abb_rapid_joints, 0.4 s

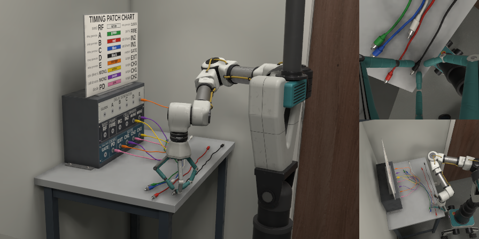R joints 91 25 -111 137 73 -76 -75, 343 13 -11, 0 0 -100, -99 -15 0, 24, tips 0 -18 167, 16 9 167, -16 9 167. Torso joints 364. Base. Camera -414 1269 656, 50 -83 -26, -85 -52 2
MoveAbsJ [90.7,25.1,-111.0,136.9,73.3,-76.5,-74.7], vmax, fine, tool0;
g_MoveTo 23.8;
Set_thumb [0.0,-18.1,167.4];
Set_index [16.0,9.3,167.2];
Set_middle [-16.0,9.0,167.3];
Set_torso [363.7];
Set_base [0.0,0.0,0.0];

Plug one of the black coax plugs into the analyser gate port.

MoveAbsJ [89.7,24.9,-111.9,136.3,71.6,-76.1,-74.7], vmax, fine, tool0;
g_MoveTo 23.7;
Set_thumb [0.0,-18.4,167.3];
Set_index [16.0,9.4,167.1];
Set_middle [-16.5,9.2,167.6];
Set_base [0.0,0.1,0.0];
